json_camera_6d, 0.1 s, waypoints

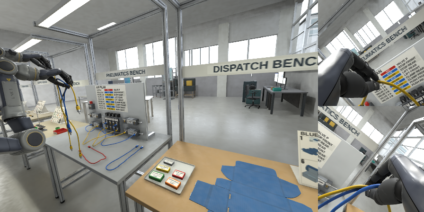R -505 -112 734, 40 60 69, 36 -80 48, 0, tips 11 42 124, 18 54 126, 4 57 124, -13 50 122, -28 51 109. L -774 -265 928, 40 60 69, -37 80 -48, 0, tips 17 -40 126, 22 -55 127, 4 -55 123, -13 -49 122, -27 -51 109. Base. Camera 1416, -6 -98 -19
{"right": {"position": [-0.505, -0.112, 0.734], "rotation": [-0.843, -0.056, 0.536, 0.360, -0.798, 0.483], "gripper": 0.000, "thumb": [0.011, 0.042, 0.124], "index": [0.018, 0.054, 0.126], "middle": [0.004, 0.057, 0.124], "ring": [-0.013, 0.050, 0.122], "little": [-0.028, 0.051, 0.109]}, "left": {"position": [-0.774, -0.265, 0.928], "rotation": [0.839, 0.057, -0.541, -0.365, 0.796, -0.482], "gripper": 0.000, "thumb": [0.017, -0.040, 0.126], "index": [0.022, -0.055, 0.127], "middle": [0.004, -0.055, 0.123], "ring": [-0.013, -0.049, 0.122], "little": [-0.027, -0.051, 0.109]}, "base": [0.000, 0.000, 0.000]}

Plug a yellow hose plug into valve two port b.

{"right": {"position": [-0.505, -0.113, 0.733], "rotation": [-0.843, -0.057, 0.535, 0.360, -0.798, 0.483], "gripper": 0.001, "thumb": [0.018, 0.069, 0.112], "index": [0.019, 0.038, 0.119], "middle": [0.004, 0.051, 0.122], "ring": [-0.012, 0.049, 0.121], "little": [-0.028, 0.051, 0.109]}, "left": {"position": [-0.775, -0.266, 0.929], "rotation": [0.841, 0.059, -0.538, -0.362, 0.801, -0.478], "gripper": 0.001, "thumb": [0.019, -0.070, 0.112], "index": [0.020, -0.038, 0.120], "middle": [0.004, -0.051, 0.122], "ring": [-0.013, -0.049, 0.122], "little": [-0.027, -0.051, 0.109]}, "base": [0.000, 0.000, 0.000]}
